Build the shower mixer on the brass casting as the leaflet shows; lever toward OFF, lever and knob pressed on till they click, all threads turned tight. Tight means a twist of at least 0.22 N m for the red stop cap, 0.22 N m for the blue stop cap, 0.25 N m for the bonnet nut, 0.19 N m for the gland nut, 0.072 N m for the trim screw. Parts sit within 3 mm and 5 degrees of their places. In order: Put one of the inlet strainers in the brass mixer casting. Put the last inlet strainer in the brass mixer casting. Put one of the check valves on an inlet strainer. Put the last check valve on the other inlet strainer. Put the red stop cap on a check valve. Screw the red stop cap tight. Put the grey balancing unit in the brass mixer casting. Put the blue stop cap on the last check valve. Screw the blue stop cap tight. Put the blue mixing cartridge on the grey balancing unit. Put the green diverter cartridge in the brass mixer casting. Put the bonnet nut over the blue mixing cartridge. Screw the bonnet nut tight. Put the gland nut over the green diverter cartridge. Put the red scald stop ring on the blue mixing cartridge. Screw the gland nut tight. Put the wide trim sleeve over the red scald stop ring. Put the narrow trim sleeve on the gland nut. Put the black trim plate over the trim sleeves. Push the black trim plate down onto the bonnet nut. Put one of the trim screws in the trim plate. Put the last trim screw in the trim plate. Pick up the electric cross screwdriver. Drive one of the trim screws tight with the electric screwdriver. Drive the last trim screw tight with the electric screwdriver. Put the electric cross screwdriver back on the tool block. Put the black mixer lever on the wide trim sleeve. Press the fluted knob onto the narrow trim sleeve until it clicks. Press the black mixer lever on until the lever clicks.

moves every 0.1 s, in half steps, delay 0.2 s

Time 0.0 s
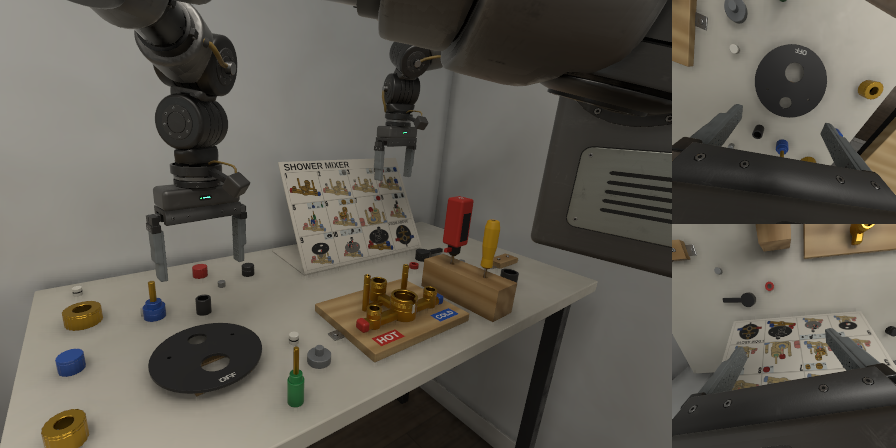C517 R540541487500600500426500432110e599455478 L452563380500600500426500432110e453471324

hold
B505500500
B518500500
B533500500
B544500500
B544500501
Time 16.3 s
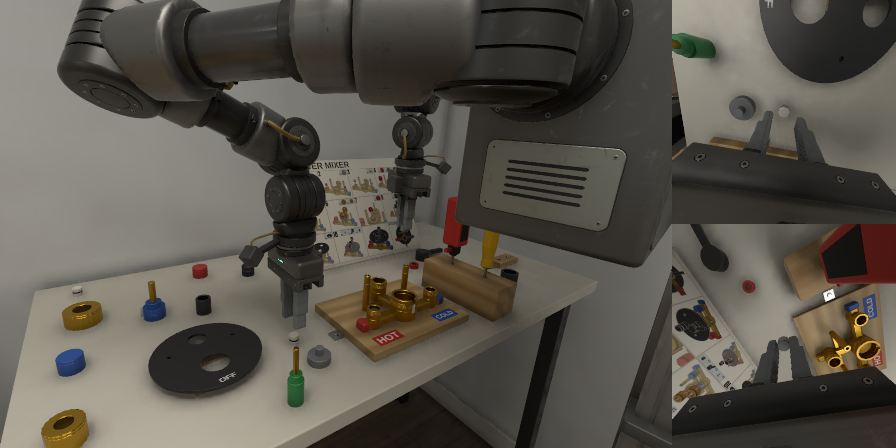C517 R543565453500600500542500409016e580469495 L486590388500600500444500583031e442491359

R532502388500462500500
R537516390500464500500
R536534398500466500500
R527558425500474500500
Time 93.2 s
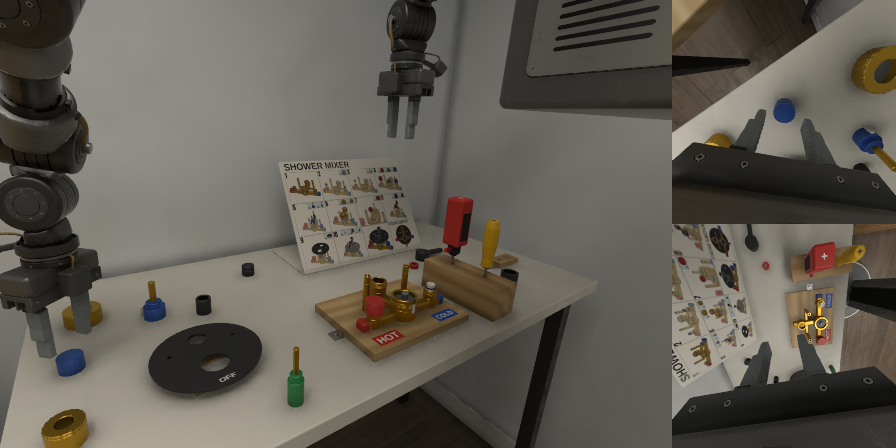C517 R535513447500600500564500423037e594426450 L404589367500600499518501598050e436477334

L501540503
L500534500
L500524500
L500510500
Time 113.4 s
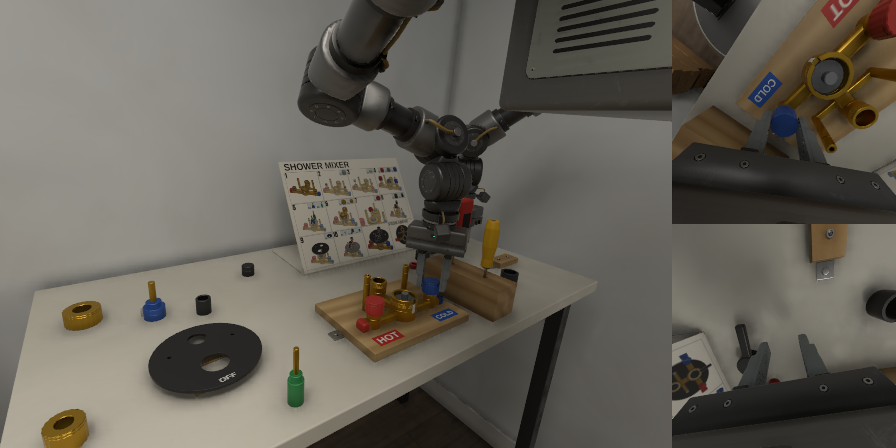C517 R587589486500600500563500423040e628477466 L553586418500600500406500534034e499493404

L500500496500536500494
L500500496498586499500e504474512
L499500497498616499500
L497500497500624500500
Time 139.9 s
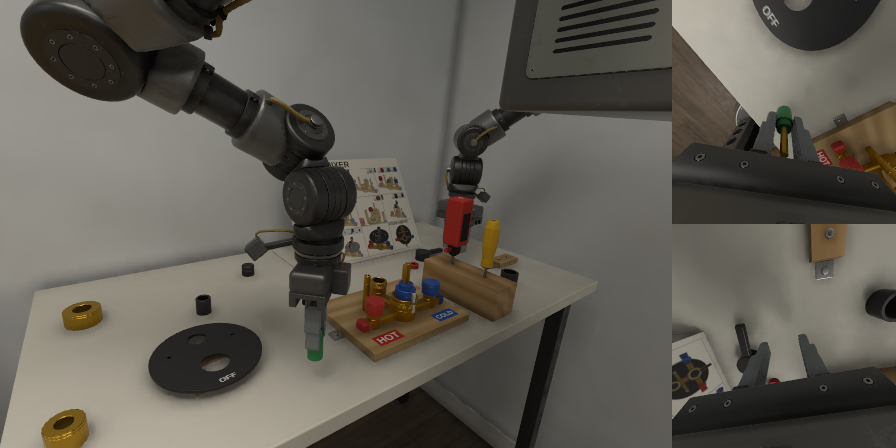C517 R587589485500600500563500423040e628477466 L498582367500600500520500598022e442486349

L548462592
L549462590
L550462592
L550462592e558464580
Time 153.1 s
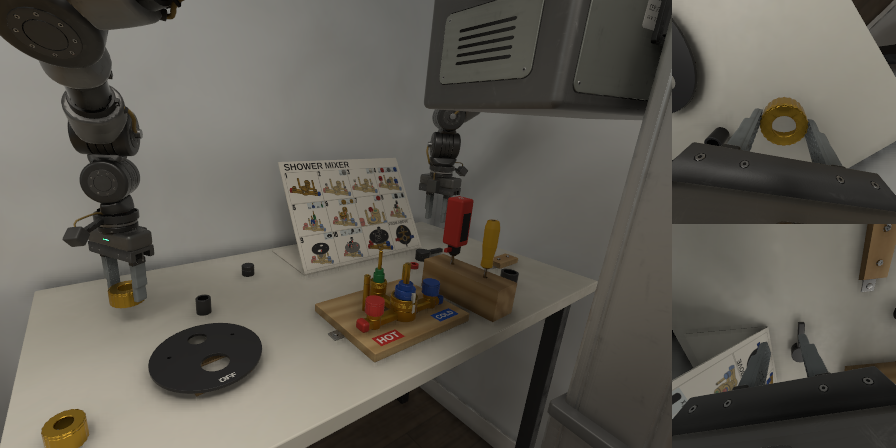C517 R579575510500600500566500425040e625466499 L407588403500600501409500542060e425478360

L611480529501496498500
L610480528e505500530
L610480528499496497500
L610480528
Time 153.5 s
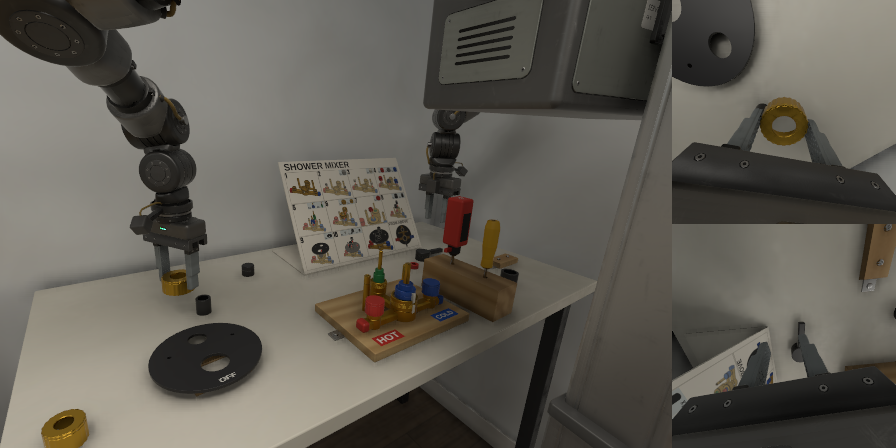C517 R579575510500600500566500425040e624466499 L428584409500600501408499540060e424477360

L611480529500498500500
L610480528500498500500
L610480528500496500500e524510568
L610480528e528508574
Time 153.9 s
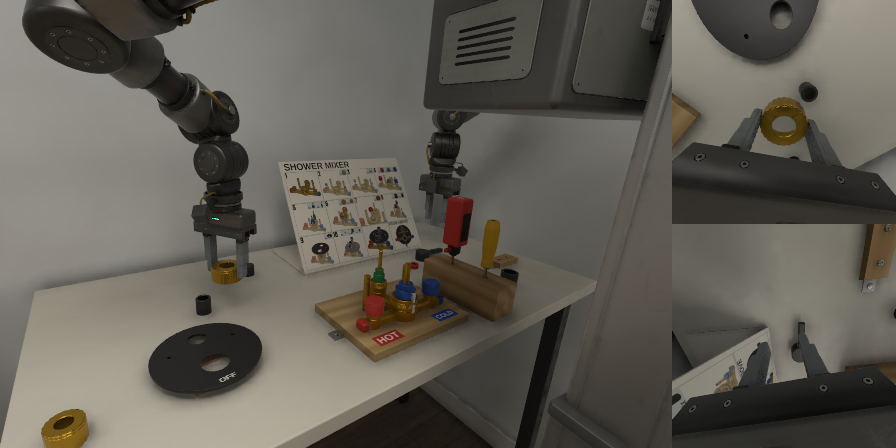C517 R579575510500600500566500425040e625466499 L453580416500600501407500538060e426478369

L608480528500498500500e536510580
L610480528498498499500e543512585
L605480529500496500500e548500592
L591482525e548488587
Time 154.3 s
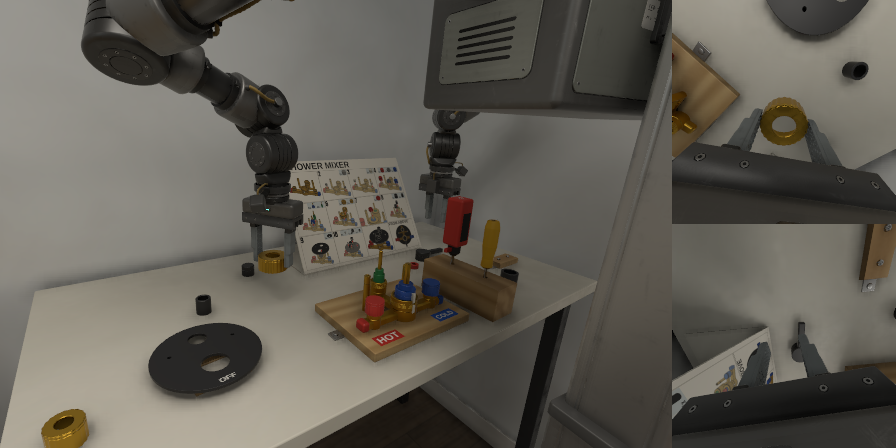C517 R579575510500600500566500425040e625466499 L475576421500600501407499536060e432481383

L575484518500498500500e542486572
L557488513e535486556
L544492510e530482547
L524494506e518482529
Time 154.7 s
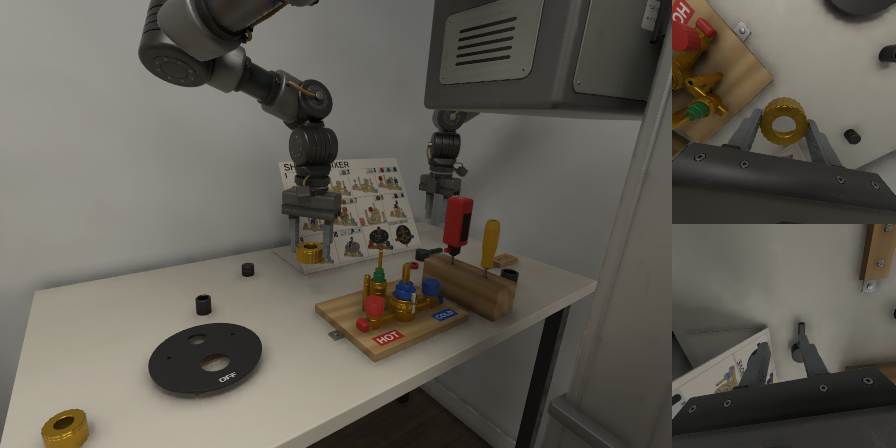C517 R579575510500600500566500425040e625466499 L492573426500600501406499534060e441480400

hold
hold
L500500500
L500500500
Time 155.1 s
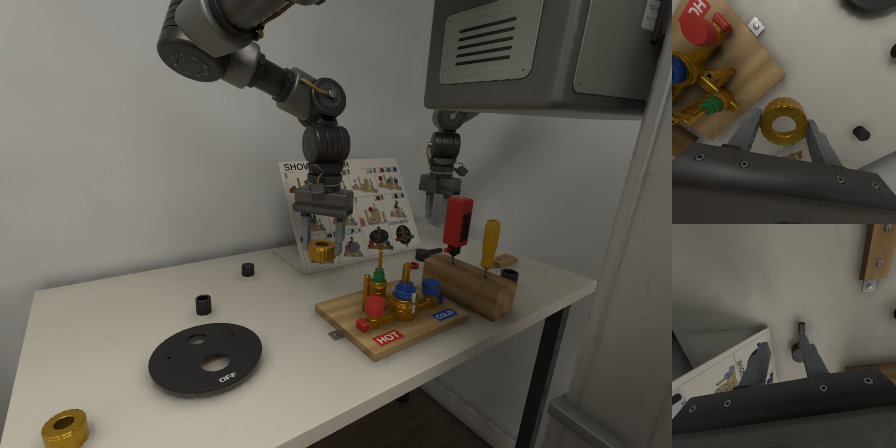C517 R579575510500600500566500425040e625466499 L496572427500600501406500534060e445477406

B496500503
B484500510
B467499521
R501494492 L501496492 B454499531
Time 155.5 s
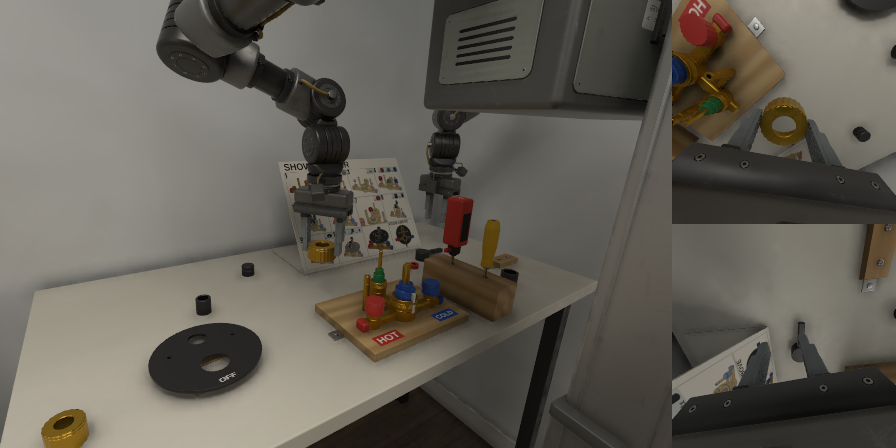C517 R578575509500600500567500426040e625466498 L496572426500600500406500534060e446477406

L502494484502498501500 B448498535
B451498532
B461499525
B478500512
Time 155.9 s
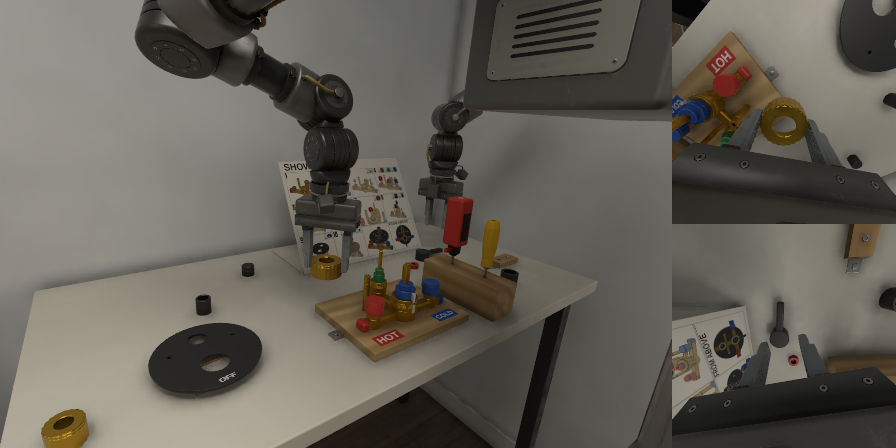C517 R575575492500600500573500431040e623466487 L500572402500600500403500525060e450477382

L496506520
hold
hold
R502496494
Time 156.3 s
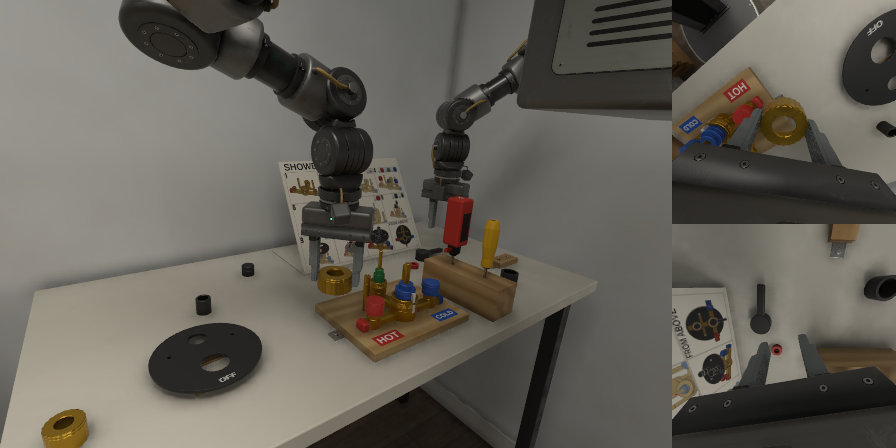C517 R574575484500600500575500434040e621466479 L503572392500600501402500522060e455477365

hold
hold
hold
hold
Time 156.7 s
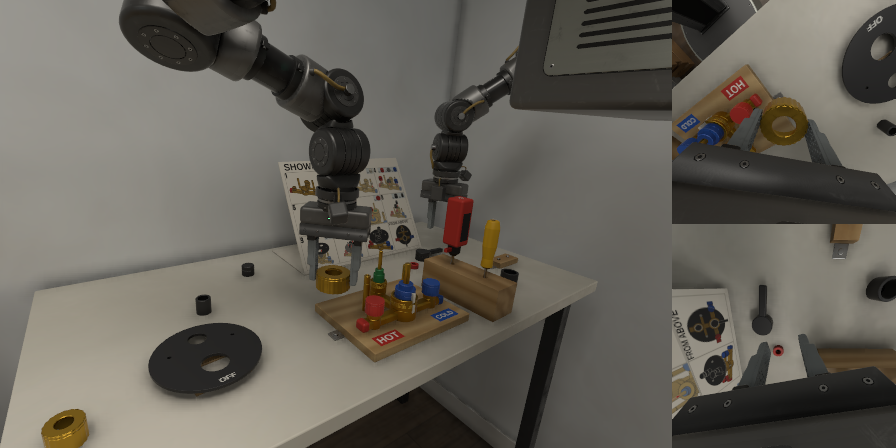C517 R575575484500600500575500434040e621466479 L503572392500600501402500522060e454477366

hold
hold
L503496497
L516492502
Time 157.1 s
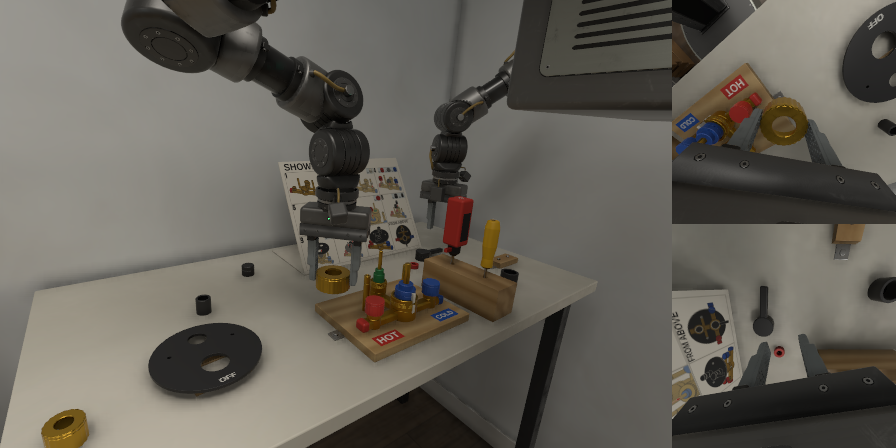C517 R574575485500600500575500434040e621466479 L502572393500600500402500522060e455477366

L531486513
L555476525500498500500e539470562
L576466532e556464580
L588460534500498500500e567462584
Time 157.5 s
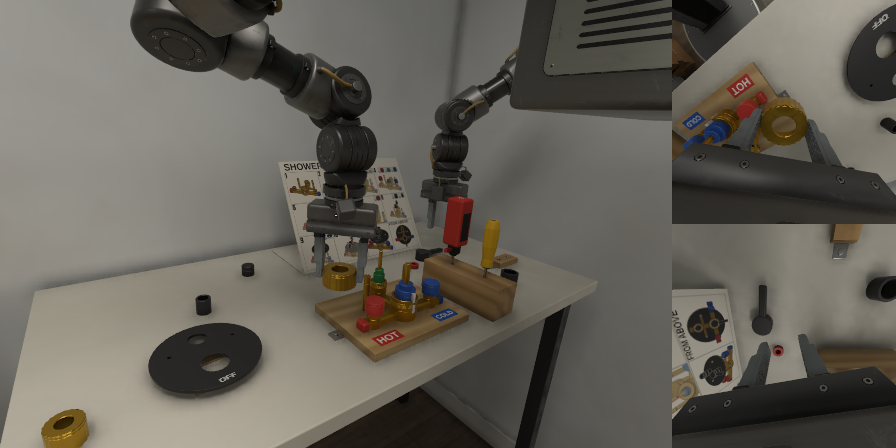C517 R574575484500600500575500434040e621466479 L505571393500600501402500522060e456477368

L592458534e578456584
L589460535500498500500e582454580
L586466534498496499500e576464566
L572484530
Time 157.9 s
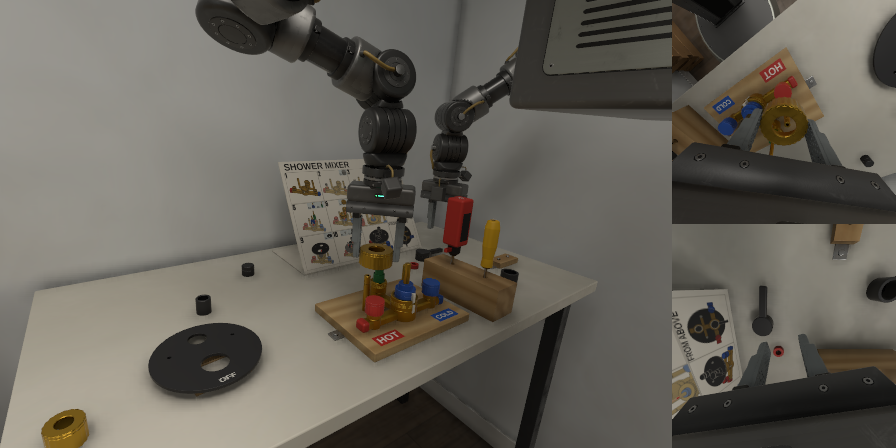C517 R575575485500600500575500434040e621466479 L523562401499600501402499520060e469469385

L555506523
L530520510
L510520502
L498514499
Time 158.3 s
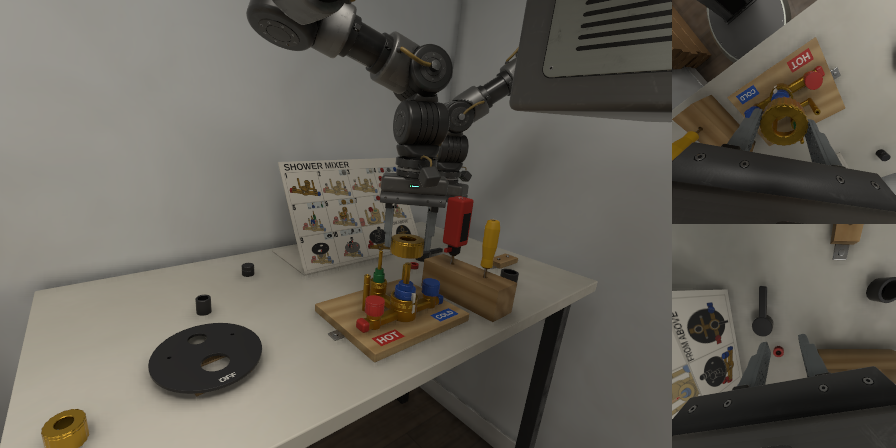C517 R575575485500600500575500434040e621466479 L537561407500600500402500518060e482466395

hold
hold
hold
L503512499
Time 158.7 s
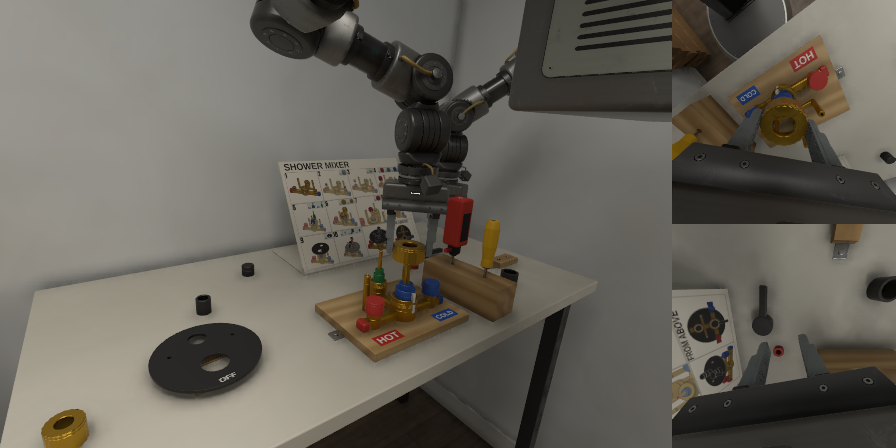C517 R574575485500600500575500434040e621466479 L537563407500600500402500518060e484468396

L501526498
L500542500
L499548502
L502554501502500501500
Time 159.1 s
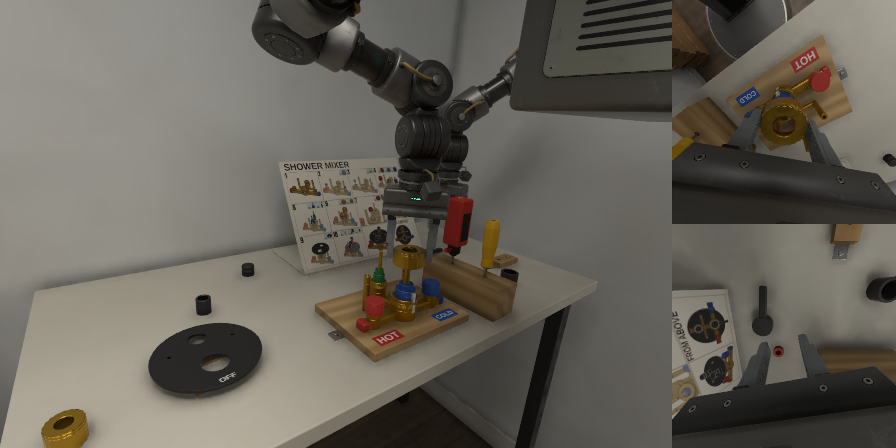C517 R575575485500600500575500434040e621466479 L537567407500600500402500518060e484470396

L503554499
L503546499
L500536500
L498524499
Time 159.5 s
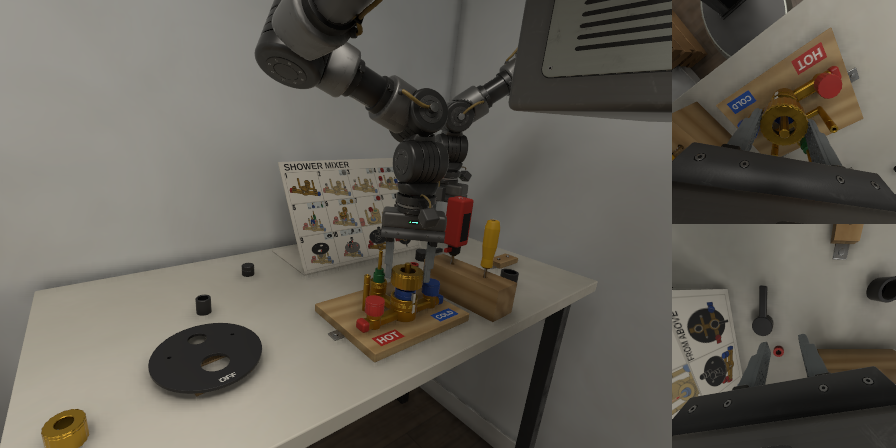C517 R574575485500600500575500434040e621466479 L537577407500600500402500518060e485479395

L500516500e503506499
L500510500e504500502
L500508500500506500500
L502506501500542500500
